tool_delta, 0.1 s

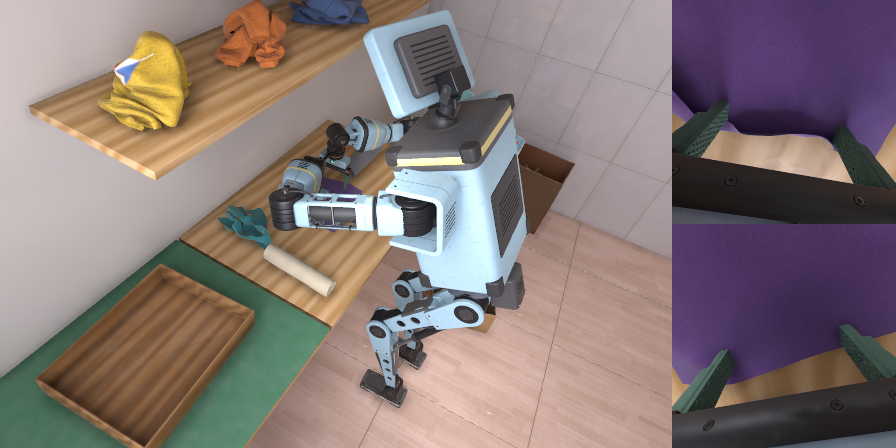R 101 1136 1410, -1 100 -1, -89 0 45, 110. L 21 1135 1209, 0 100 -1, 89 -1 -46, 110. Base. Camera 1149, 7 69 72, 99 -10 0

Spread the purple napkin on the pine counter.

R492495505501499504501 L492499501500500503501 B500500500
